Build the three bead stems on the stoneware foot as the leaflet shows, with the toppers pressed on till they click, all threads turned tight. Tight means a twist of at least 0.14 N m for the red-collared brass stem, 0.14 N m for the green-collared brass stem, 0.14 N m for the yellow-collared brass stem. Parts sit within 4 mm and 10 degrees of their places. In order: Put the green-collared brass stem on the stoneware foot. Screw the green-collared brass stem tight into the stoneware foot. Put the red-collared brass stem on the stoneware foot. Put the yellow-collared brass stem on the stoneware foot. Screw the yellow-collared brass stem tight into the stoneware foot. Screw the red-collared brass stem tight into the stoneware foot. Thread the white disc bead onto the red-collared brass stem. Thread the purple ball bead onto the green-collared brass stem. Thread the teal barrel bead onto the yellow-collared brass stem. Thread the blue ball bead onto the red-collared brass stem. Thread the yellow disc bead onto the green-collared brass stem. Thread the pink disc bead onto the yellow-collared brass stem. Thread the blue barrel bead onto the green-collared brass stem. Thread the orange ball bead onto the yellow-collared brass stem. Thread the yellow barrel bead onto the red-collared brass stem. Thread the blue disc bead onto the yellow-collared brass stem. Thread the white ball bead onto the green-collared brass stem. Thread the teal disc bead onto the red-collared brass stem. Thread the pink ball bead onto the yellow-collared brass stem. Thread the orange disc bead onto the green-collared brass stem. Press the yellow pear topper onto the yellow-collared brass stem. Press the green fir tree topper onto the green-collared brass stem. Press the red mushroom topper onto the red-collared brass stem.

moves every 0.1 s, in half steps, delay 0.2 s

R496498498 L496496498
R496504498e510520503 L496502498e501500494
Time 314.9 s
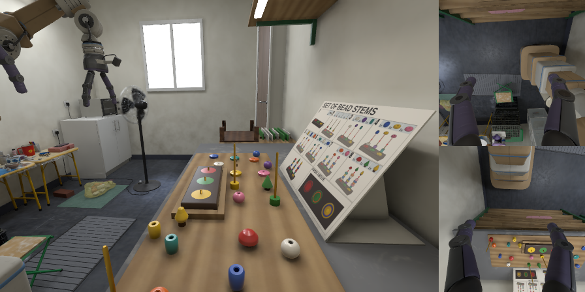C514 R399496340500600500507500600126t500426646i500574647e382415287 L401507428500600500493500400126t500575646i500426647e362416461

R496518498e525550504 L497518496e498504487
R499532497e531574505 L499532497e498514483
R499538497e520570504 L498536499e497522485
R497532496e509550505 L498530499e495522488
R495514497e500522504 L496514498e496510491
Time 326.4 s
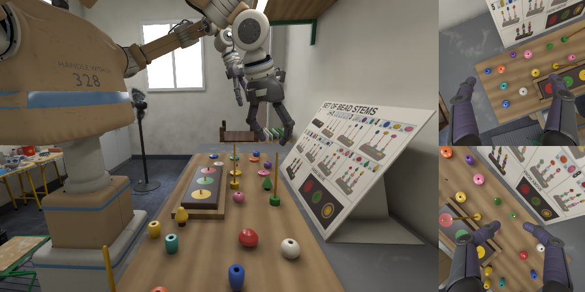C514 R534529370526594523567500425039t500472646i500528646e465446329 L527510447533593486460500408126t500575646i500426647e466439495

hold
hold
hold
hold
hold
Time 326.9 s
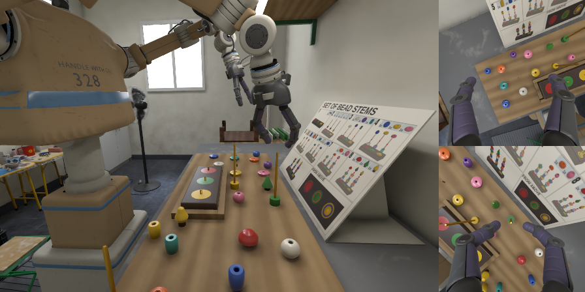C514 R537530371527593524567500426039t500472646i500528646e466448331 L527510448533593486460500408126t500575646i500426647e466439495

R495496497
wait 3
R496522498
R496552498
R498586499
R496608500
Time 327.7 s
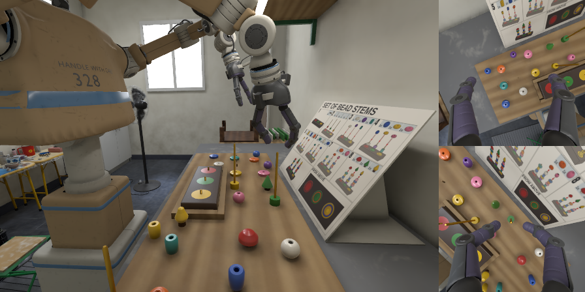C514 R536532371527593524567500426039t500472646i500528646e466449331 L527510448533593486460500408126t500575646i500426647e466439495

R496612500503502499500
R496604500
R496584498
R496558498t500504500i500496500
R496536498
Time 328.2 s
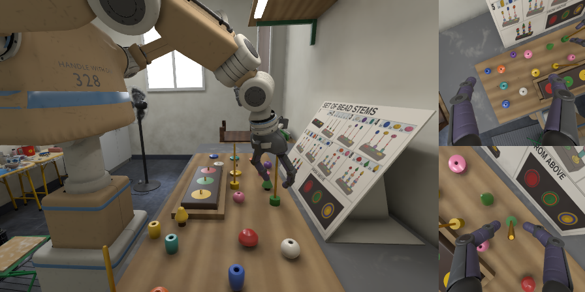C514 R536559371526593524566501425039t500472646i500528646e469467333 L527510448533593486460500408126t500575646i500426647e466439495

R496520500t500504500
R496510500t500504500i500496500
R496504498t500504500
Rt500504500i500496500
Rt500504500i500496500
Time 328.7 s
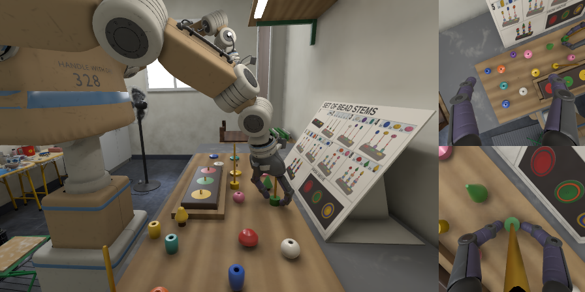C514 R536569371527593524566501425030t500476646i500523646e469476336 L527510448533593486460500408126t500575646i500426647e466439495

R495496497t500499500
Rt500503499i500495499
Rt500511496i500485494
Rt500519493i500476490
R496492498t500519492i500474488
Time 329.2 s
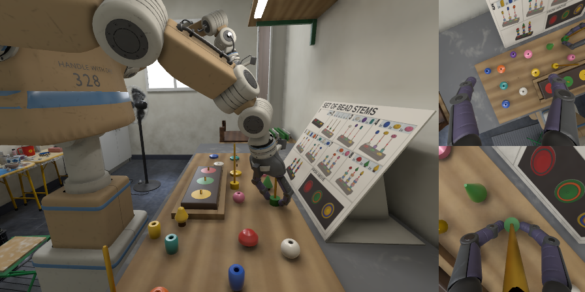C514 R536569371527593524566501425024t500479646i500520646e469476336 L527510448533593486460500408126t500575646i500426647e466439495

R496486498t500519492i500473488
R496476498
R494470499
R479466505500498500500
R461462514500494500500
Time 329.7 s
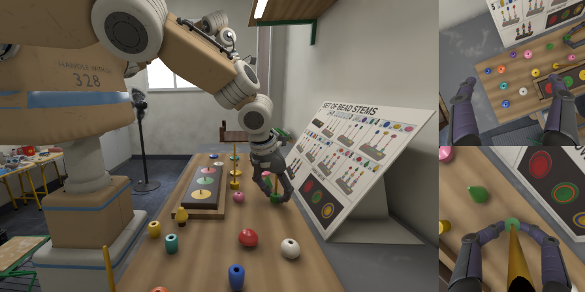C514 R537567371527593524566500425021t500482645i500519646e469474335 L527510448533593486460500408126t500575646i500426647e466439495

R435464525500482500500
R417468533500468500500
R408474538499458502500
R406478541499452502500
R406482541500450500500
